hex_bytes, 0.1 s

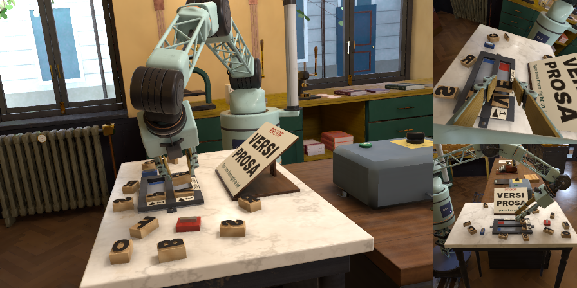R -124 277 925, -3 69 73, 98 -14 17, 50. Base. Camera 356, -2 23 97, 100 8 0

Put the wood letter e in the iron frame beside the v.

7D780482C800800800BEF800800800
